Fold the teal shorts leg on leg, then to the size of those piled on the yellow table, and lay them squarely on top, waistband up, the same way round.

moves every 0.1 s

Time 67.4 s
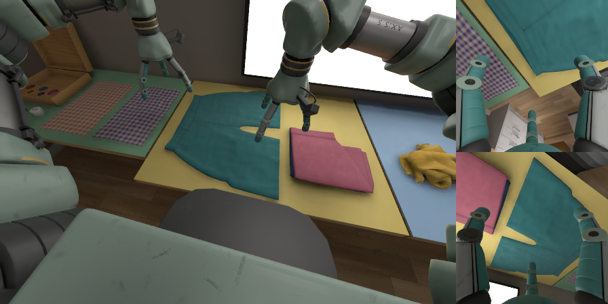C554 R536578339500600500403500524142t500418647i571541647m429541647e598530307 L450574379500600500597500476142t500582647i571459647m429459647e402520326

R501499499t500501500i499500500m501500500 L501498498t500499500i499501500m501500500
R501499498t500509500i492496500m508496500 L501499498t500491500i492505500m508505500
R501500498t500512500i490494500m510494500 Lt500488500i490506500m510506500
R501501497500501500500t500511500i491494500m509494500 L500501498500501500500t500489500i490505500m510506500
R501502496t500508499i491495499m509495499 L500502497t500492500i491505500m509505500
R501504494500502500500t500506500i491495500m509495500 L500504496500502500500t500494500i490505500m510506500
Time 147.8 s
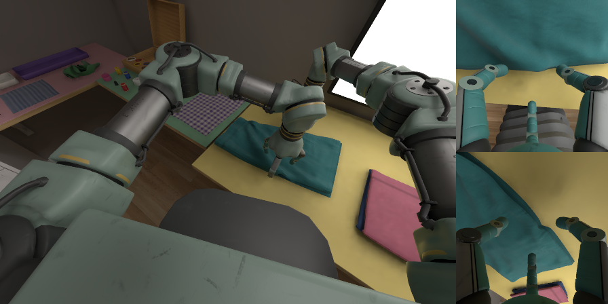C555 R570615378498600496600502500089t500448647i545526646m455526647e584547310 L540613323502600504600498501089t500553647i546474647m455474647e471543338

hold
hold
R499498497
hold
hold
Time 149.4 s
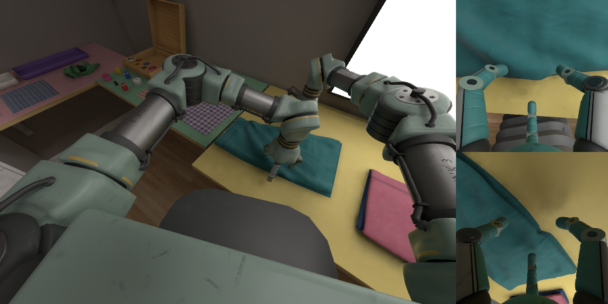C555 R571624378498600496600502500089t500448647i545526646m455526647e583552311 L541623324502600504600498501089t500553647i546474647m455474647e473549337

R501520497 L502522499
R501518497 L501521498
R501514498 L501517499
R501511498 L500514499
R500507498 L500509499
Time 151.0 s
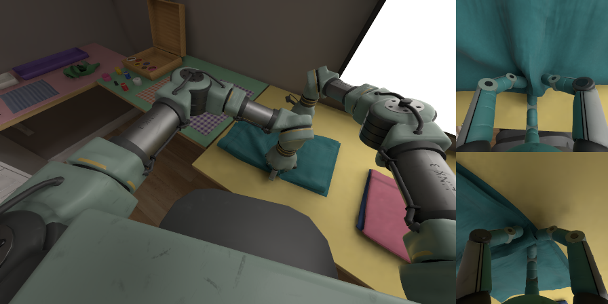C555 R572632377498600497600502500018t500478641i512507638m487507638e583557310 L542632324502600504600498500018t500523641i513493638m488494637e474556337

Rt500499501i503501502m498501502 L499499500t500500501i502499503m497498503
R498498496t500491505i513507507m488507507 L499499500t500508504i511493507m488493507
Rt500480505i524514508m477513508 Lt500519505i522487508m477486508
R498499496499500500500t500489505i514509506m486508506 L500500501t500511504i515491506m486491506
Rt500486503i512507503m484509504 Lt500515503i518490504m487493503
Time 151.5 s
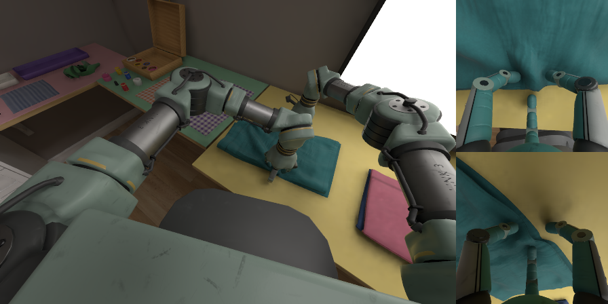C554 R574632376498600497600502500052t500466646i530517646m472516645e586557309 L544632324502600503600498500050t500534645i527484645m470483646e476556337

R498501497t500492502i504502501 Lt500509502m496498501
R498502496t500492501i502501500m490506502 L500502502501500500500t500509502i513493502m497498500
R498502496t500498500i499499500m497502501 L500502502t500504501i505497502m499500500e499506500
R498502496t500506499i493496498m506497499 Lt500495499i494504499m507504498
R498502496t500513497i485491496m515492496 L500502502t500486497i483510496m517510495
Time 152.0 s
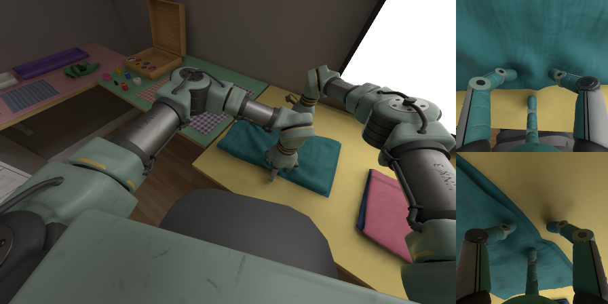C554 R573631376498600496600502500058t500462646i531518646m469518646e586557310 L544631325502600504600498500059t500539646i532481646m468482646e476556337

Rt500522493i475486489m525485489 Lt500477493i472516488m527516488
R499501497t500526490i471484485m530482484 L500502501t500473489i468518483m531518483
R499500497499500500500t500518494i481489491m520488490 L500501501t500481493i479512489m520511490
R498498496t500507499i494496499m508496498 Lt500491498i491505497m509504497
R498498496t500499502i500501502m501501502 L500499500501500499500t500499501i497500501m503499501
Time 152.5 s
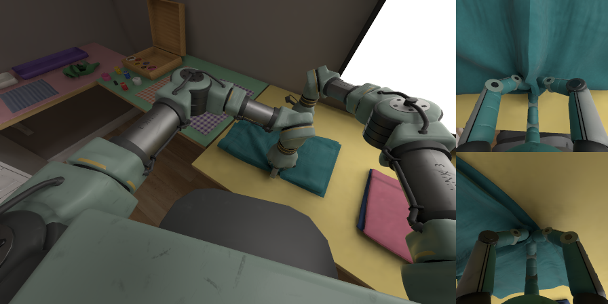C555 R571631375497600495600503500006t500485641i509504639m492503638e584556310 L543631326502600504600498500008t500516642i509496638m490497639e474556337

Rt500493504i508506505m492506506 Lt500506504i507495506m494494506
R499499497t500490504i515509507m485510508 L500500501t500509504i514491508m487490507
R498499497500500501500t500494504i513508507 Lt500531506i511493507m491493506
R498499496499500501500t500480504i489494500m510494500 L500500501501499500500t500537503
Rt500494499i460477485m537478486 L500501502t500523501m498499501
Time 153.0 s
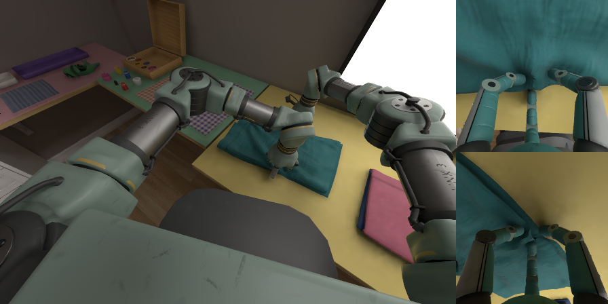C554 R573631374497600495600503500024t500472646i514508646m487508645e587557309 L545631326503600505600497500043t500545647i518489645m480488647e476556337

R498501497t500496498i462478485m535479487
Rt500498499i479488492m521489493 Lt500496500
Rt500496501i482497493m517498494 Lt500489500
Rt500495502i485500494m515501495 Lt500488500
Rt500495501i487501495m513502495 L499502500t500488500
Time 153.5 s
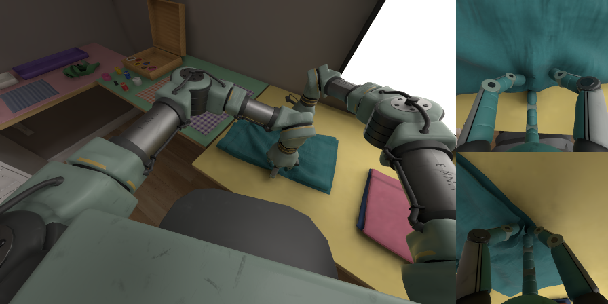C554 R573631374496600494600504500017t500467645i507495648m494495647e586556310 L545631326503600506600497500039t500538646i517488645m479488646e476556337

Rt500495501i488502496m511503496 L499502500500500500500t500488500
Rt500496501i489502497m510503497 Li503500501
Rt500496501i490502497 Lt500490497i488509495m515509494
Ri491502497m509503498 Lt500482492i476516486m527516485
Ri491502497 Lt500480491i474516484m528516483
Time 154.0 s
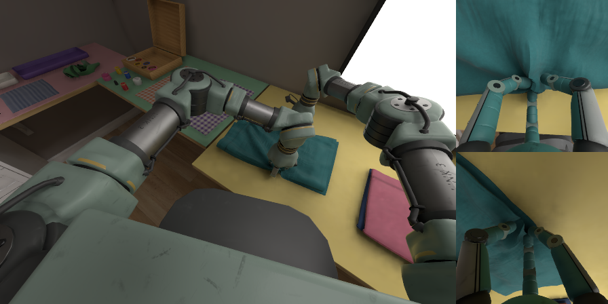C554 R573630374496600494600504500020t500462646i507497649m493496648e586556310 L545632326503600506600497500010t500521642i508497641m491497641e476557337

Lt500487496i484509491m516509491
Rt500499500i492502497m508503497 Lt500497500i490503497m511503496
Lt500500501i494501499m507501499
Rt500499500m508503498 Lt500501501i496500500m506500499
Rt500499500 Lt500502502i498499501m504499500
Lt500502502i498499501m503499500
hold
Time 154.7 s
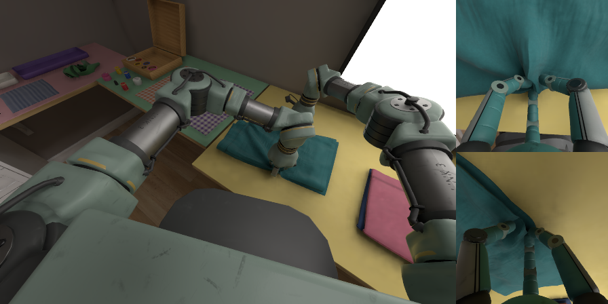C554 R573631374496600494600504500019t500460646i506498648m495497648e586556310 L545631326503600506600497500011t500521645i508497644m490496645e476557337

Li498499501
Ri494500498m505501498 Lt500502501i499499501m503499500
R499502497501500499500t500502500i497502498m501503499 Li501498501m501498500
R499502496503500498500i509510498m490511499 L500501501501500500500t500500502i505496502m497496501
R498501496t500510500i511512498m488513499 Lt500499502i509494502m494495501
R498500496t500511500i508509499m491510500 L500502501502500499500t500501502i507495503m497497501
R499500496t500511500 L500502502t500497501i505497502
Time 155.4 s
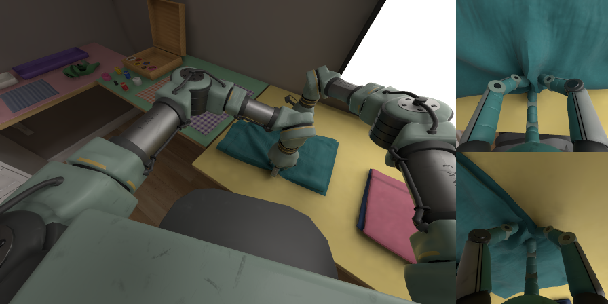C554 R572631374497600496600503500024t500466646i513506646m489505645e589556308 L545631326504600506600496500016t500520646i511493645m486492646e476556336

R499500496t500512500i498500500m500501501 Lt500497499i495503498m507504497
R499500497499500500500t500512500m501500501 L500502503t500488494i484510491m518510489
R498500497t500512500i497498500m502499501 Lt500480488i474516481m528516479
R498501496498500501500t500512500i497498501m503498501 L500501502t500478487i473516478m528516477
Rt500506500i497498501 L500500502
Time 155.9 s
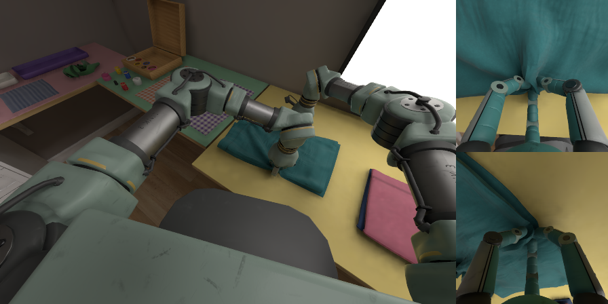C554 R572630373497600496600503500014t500483647i512507646m489507647e589555308 L546631327504600507600496500005t500514643i507496643m491496643e476557336

R499501496498500501500t500501499i496498500m504497500 L500500502i475514479
R499501496i495497500m505496500 L500500502
Ri495497500 L500500502
R498501497499500500500i495497500m505496500
Ri494497499m505496499
